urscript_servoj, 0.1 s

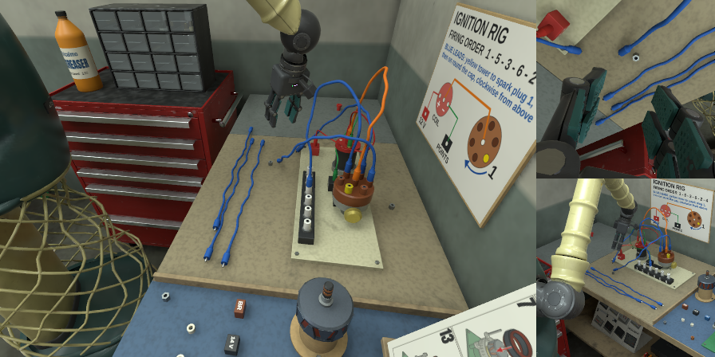R joints 140 2 -3 94 23 -52 65, 789 -197 184, -5 31 -95, -99 -11 2, 51. Torso joints 657. Base. Camera 507 -868 520, 27 74 -61, 94 -35 -1
servoj([2.4363, 0.0408, -0.0472, 1.6459, 0.3958, -0.9007, 1.1338])
rq_move(139)
set_torso([0.657])
set_base([0.000, 0.000, 0.0000])

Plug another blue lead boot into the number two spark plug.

servoj([2.4228, 0.0354, -0.0384, 1.6767, 0.4816, -0.8181, 1.2196])
set_base([0.000, 0.000, 0.0001])
